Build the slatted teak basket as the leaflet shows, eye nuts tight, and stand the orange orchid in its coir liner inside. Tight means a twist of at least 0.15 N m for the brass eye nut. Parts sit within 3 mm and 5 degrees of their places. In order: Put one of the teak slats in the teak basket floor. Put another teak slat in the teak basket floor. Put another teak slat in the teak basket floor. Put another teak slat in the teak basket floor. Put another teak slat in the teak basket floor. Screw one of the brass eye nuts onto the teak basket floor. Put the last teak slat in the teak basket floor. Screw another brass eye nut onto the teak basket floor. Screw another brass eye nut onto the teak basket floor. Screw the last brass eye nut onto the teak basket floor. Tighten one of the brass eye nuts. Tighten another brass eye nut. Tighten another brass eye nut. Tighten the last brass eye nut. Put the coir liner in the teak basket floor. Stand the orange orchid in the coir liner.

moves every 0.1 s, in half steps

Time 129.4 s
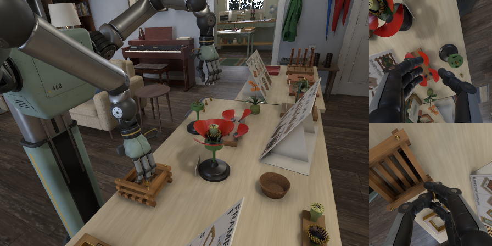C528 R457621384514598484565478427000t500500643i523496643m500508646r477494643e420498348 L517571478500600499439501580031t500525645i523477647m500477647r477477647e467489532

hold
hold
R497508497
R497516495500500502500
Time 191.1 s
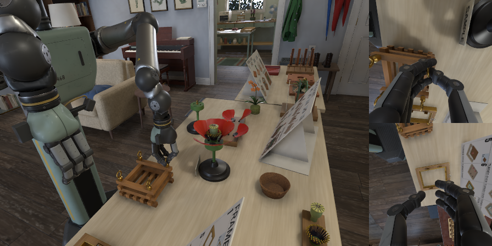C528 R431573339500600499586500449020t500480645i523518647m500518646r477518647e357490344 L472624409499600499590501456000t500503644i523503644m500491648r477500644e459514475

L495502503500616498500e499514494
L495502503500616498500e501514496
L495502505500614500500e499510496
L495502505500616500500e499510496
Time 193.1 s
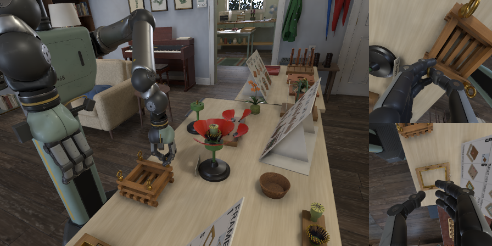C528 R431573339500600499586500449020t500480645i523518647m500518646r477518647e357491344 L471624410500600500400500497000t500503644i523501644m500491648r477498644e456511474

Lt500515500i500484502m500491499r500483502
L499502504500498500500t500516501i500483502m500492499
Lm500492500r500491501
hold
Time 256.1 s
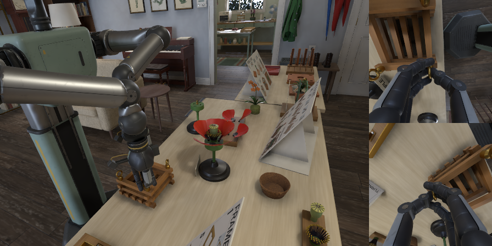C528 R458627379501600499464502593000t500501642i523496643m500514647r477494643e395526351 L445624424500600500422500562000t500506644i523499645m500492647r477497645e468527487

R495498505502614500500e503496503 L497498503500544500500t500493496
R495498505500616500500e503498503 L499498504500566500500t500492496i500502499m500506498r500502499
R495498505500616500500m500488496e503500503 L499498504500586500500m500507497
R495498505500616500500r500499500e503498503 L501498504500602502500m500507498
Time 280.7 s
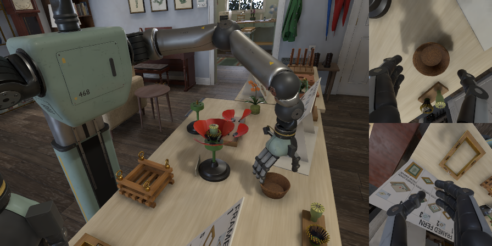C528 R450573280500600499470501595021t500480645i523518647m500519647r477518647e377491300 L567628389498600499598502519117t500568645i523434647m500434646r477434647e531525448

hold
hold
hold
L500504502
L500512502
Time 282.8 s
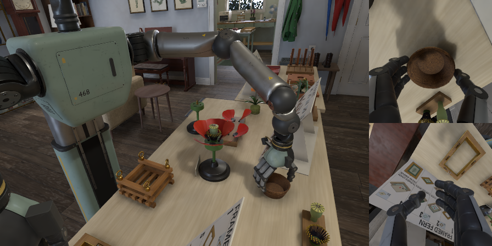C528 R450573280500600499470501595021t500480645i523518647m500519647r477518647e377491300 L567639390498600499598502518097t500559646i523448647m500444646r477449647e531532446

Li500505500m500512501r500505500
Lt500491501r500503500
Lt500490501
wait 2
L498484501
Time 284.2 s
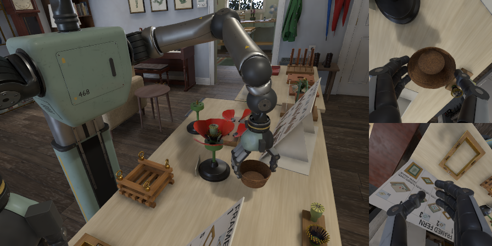C528 R450573280500600499470501595021t500480645i523518647m500519647r477518647e378491300 L542614380499600499600501495096t500559645i523450647m500446646r477451647e530515449

L385462466500526502500
L384466470500526502500
L383468472500526502500e479476458
L381470472500524502500e474474453
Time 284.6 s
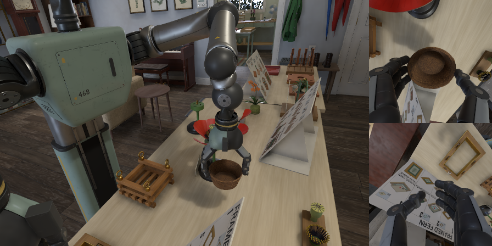C528 R450573280500600499470501595021t500480645i523518647m500519647r477518647e378490300 L517607373499600499597501476096t500559645i523450647m500446646r477451647e527510442

L383470472500524500500
L385472473500524500500
L391472474500524502500e460472443
L406476480500520502500e456462451
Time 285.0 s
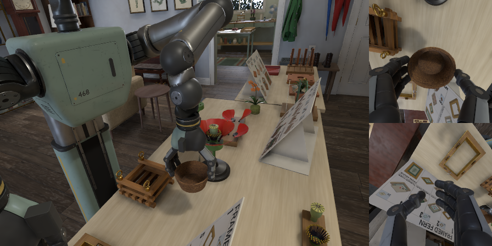C528 R450573279500600499470501595021t500480645i523518647m500519647r477518647e378491300 L492601367499600500591501459096t500559645i523450647m500446646r477451647e520504431

L423480486500516502500e461472458
L447486491500510500500
L468492495500506502500
L488496499500504502500
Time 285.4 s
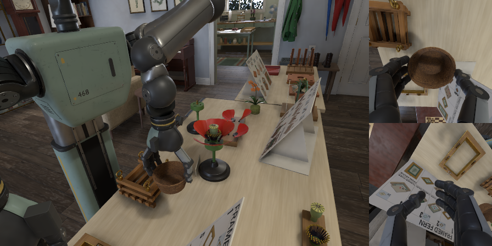C528 R449573280500600499470501595021t500480645i523518647m500519647r477518647e378491300 L480598364499600500587501451096t500559645i523450647m500446646r477451647e514500424

hold
hold
hold
hold
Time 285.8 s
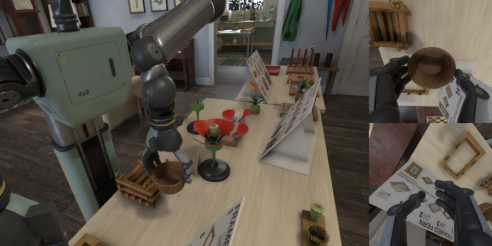C528 R450573280500600499470501595021t500480645i523518647m500519647r477518647e378491300 L479598364498600500587501450096t500559645i523450647m500446646r477451647e514500424

B493503505
B481509513
B467515521
B456519527
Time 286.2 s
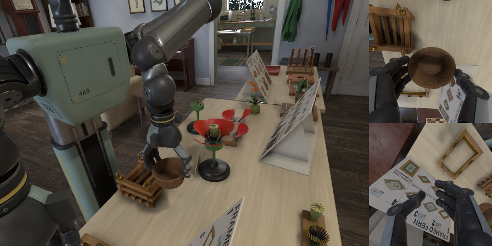C528 R452574287500600499467501594021t500480645i523518647m500519647r477518647e378490307 L478599372498600501589502454096t500559645i523450647m500446646r477451647e510500436

B449522533
B445524536
B445524535
B450522532
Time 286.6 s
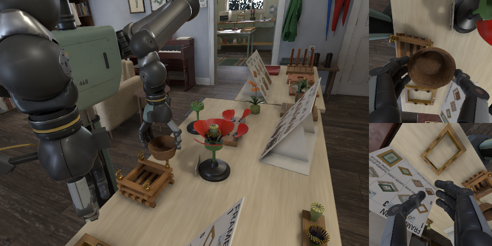C528 R452572313501600498459502591021t500480645i523518647m500519647r477518647e378491327 L471598400498600500592501462096t500559645i523450647m500446646r477451647e496500468

B458519528
B468514522
B481508512
L501502496
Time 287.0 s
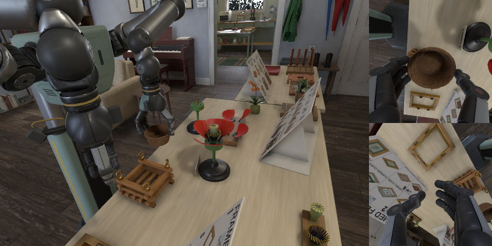C528 R452572334501600498452502588021t500480645i523518647m500519647r477518647e378491339 L464598422498600499595501469096t500559645i523450647m500446646r477451647e486500488

R501504494
hold
hold
hold
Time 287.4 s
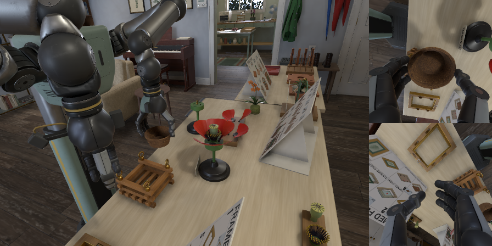C528 R453574332500600499452501588021t500480645i523518647m500519647r477518647e378491339 L465599420498600500595502469096t500559645i523450647m500446646r477451647e486500487

hold
hold
hold
hold
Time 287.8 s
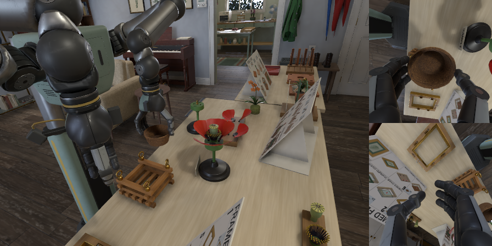C528 R452573333501600499452502588021t500480645i523518647m500519647r477518647e378491339 L464598422498600500595501469096t500559645i523450647m500446646r477451647e486500488

hold
L491500494500504500500
L480504481500506500500
L465514457500512500500
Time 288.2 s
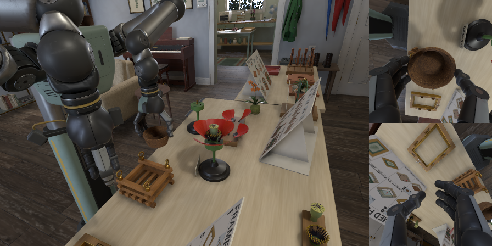C528 R452573333501600499452501588021t500480645i523518647m500519647r477518647e378491339 L464599420498600500594502467096t500559645i523450647m500446646r477451647e485500485

L453522438498518500500
L449534428498522500500
L450546433500522500500
L465554459500516500500
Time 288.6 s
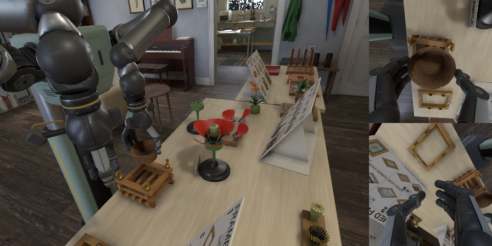C528 R452573333501600499452501588021t500480645i523518647m500519647r477518647e378491339 L453607404498600501588502453096t500559645i523450647m500446646r477451647e477506469

L481556483498508500500
L494542499
L499526504
L499510504
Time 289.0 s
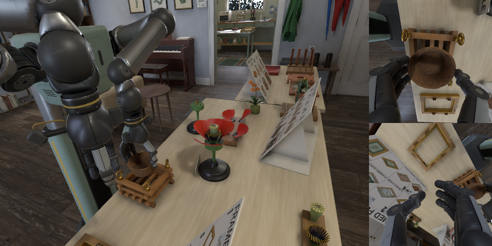C528 R452573333501600499452501588021t500480645i523518647m500519647r477518647e378491339 L451616402498600500586502450096t500559645i523450647m500446646r477451647e476512464

hold
hold
L500498502
hold
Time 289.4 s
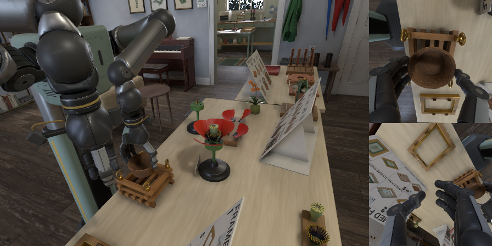C528 R452573333501600499452501588021t500480645i523518647m500519647r477518647e378491339 L450617402498600500586502450096t500559645i523450647m500446646r477451647e476513464

hold
hold
hold
L499506506502500499500e494500492
L500514508e492504490
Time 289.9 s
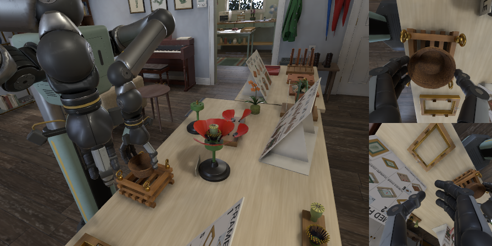C528 R452573333501600499452501588021t500480645i523518647m500519647r477518647e378490339 L451618402499600501586502450096t500559645i523450647m500446646r477451647e475512464

L501516506
L499514504
L500520502
L497530503
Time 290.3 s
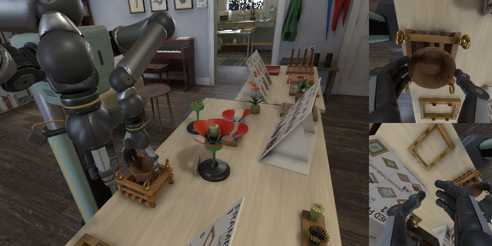C528 R452573333501600499452501588021t500480645i523518647m500519647r477518647e378491339 L451622402499600501587502450096t500559645i523450647m500446646r477451647e475515463

L497536503
L500534502500500500500
L500530502
L497524503
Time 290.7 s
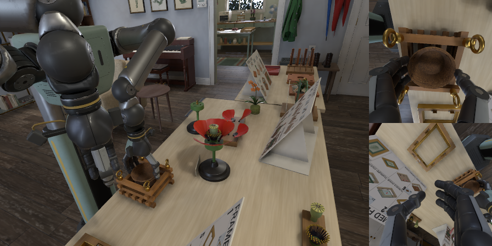C528 R452573333501600499452501588021t500480645i523518647m500519647r477518647e378491339 L451629402499600502587502450096t500559645i523450647m500446646r477451647e475520461

L497516503
L500508502
hold
L499500504
hold
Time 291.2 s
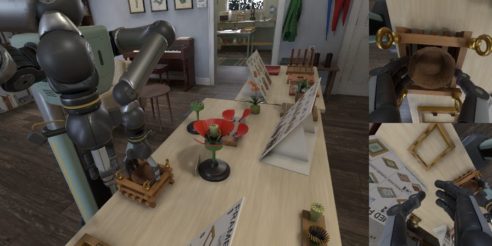C528 R452573333501600499452501588021t500480645i523518647m500519647r477518647e378491339 L451632403499600501587502450096t500559645i523450647m500446646r477451647e475522461

hold
L500498502t500492501i500502500m500508501r500501500
L500496502t500497500i500501500m500503500
Lt500501500i500499500m500499500r500499500
hold
Lt500501500i500499500m500499500r500498500
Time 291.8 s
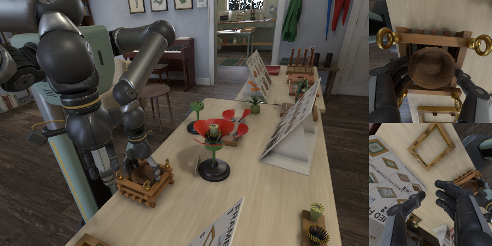C528 R452573333501600499452501588021t500480645i523518647m500519647r477518647e378491339 L451632402498600501587502450099t500561645i523449647m500444646r477450647e475522461

Lt500501500i500498500m500499500
Lt500503500i500497500m500497500r500496500
Lt500505500i500492500m500494500r500492500
Lt500502500m500496500r500491500
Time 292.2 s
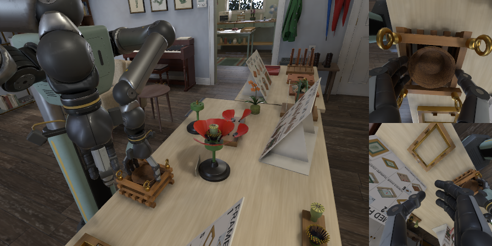C528 R452573333501600499452501588021t500480645i523518647m500519647r477518647e378491339 L451632403499600501587502450104t500563645i523446647m500442646r477447647e475522461

Lt500499500m500498500
hold
Lt500498500
L500496502t500499500
L500482502
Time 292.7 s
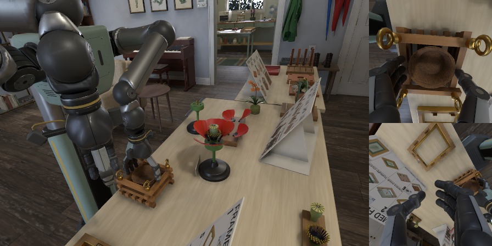C528 R452573333501600499452501588021t500480645i523518647m500519647r477518647e378491339 L451632402499600501587502450105t500562645i523441647m500439646r477440647e475521461

L500464502
L499442504
L499426504
L500426502
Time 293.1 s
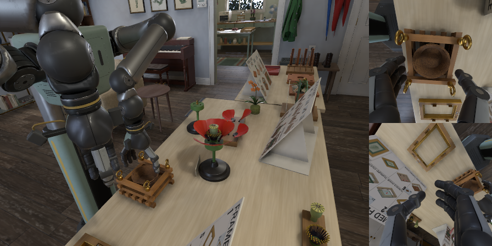C528 R452573333501600499452501588021t500480645i523518647m500519647r477518647e378491339 L451622403499600501587502450105t500562645i523441647m500439646r477440647e475514463

L498438501e492460506
L500456502
L500472502
hold
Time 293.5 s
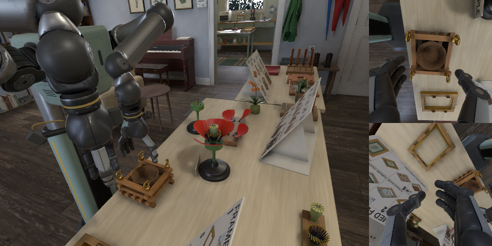C528 R452573333501600499452501588021t500480645i523518647m500519647r477518647e378491339 L451610402499600501587502450105t500562645i523441647m500439646r477440647e475508465

L499494504
L499498504
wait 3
Li500497500r500497500
Lt500504501i500487498m500496501r500490498
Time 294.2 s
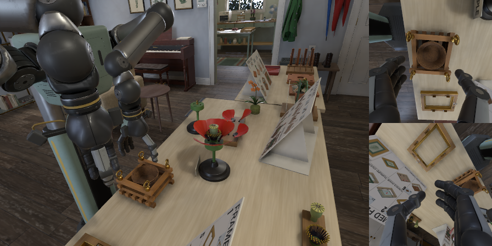C528 R452573333501600499452501588021t500480645i523518647m500519647r477518647e378491339 L451610402499600501587502450105t500562645i523440647m500439646r477440647e475507465

Lt500509501i500471492m500491501r500474493
Lt500509501i500469489m500488500r500463485
Lt500509500i500471485m500491500r500472487
Li500481488r500483490
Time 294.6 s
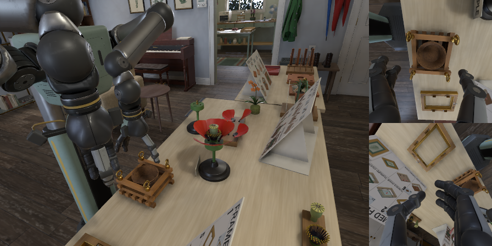C528 R452573333501600499452501588021t500480645i523518647m500519647r477518647e378491339 L451610403499600501587502450124t500570646i523412639m500429647r477410639e475507465

Lt500504499r500491493
hold
Li500499499
L504498509500496500500t500497500m500503500
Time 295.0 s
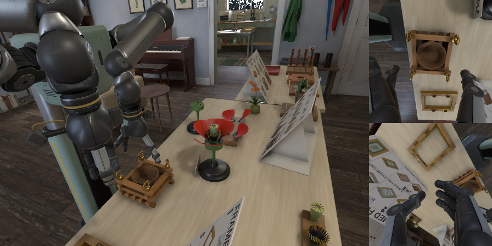C528 R452573333501600499452501588021t500480645i523518647m500519647r477518647e378491339 L451610403499600501587502450126t500575645i523398629m500426647r477398629e475507465

L511498521498492501500t500493500m500507500
L524500545495486503500t500490500m500510500
L539500571493476504500t500489499m500510499
L551500590491468504500t500491499m500510499
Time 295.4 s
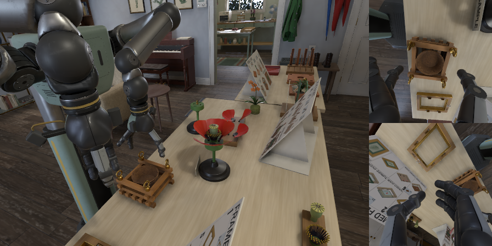C528 R452573333501600499452501588021t500480645i523518647m500519647r477518647e378491339 L455610409497600499590502457115t500567645i523398629m500435647r477397629e483508476

L558500600489466504500t500492500m500510500e562504621
L561500605487464503500t500494500m500511500e553502634
L561500607487462501500t500494500m500511500
L564500604487462501500t500494500m500504500
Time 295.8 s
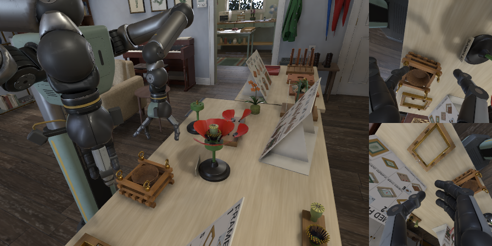C528 R452573333501600499452501588021t500480645i523518647m500519647r477518647e378491339 L469610433497599488599501486092t500558645i523398629m500449647r477397629e495509505

L569500599489464502500t500493500m500504500
L576500594490466500500t500492500m500503500
L581500591490466498500t500502500m500505500e491514632
L584500588490466498500t500498501i500504503m500511500r500502502e481514625
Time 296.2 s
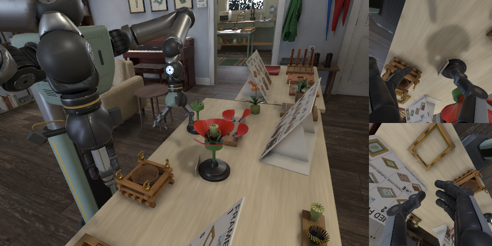C528 R452573333501600499452501588021t500480645i523518647m500519647r477518647e378491339 L486611453501598479599501512081t500552645i523398629m500453647r477397629e496513536

L583500585488468497500t500501500i500499500m500501500r500500499e472520617
L585500584489468495500t500495500i500499499e467522605
L585500584491468496500t500499499m500497500r500499499
L585500584491466496500t500496500m500498500r500496496
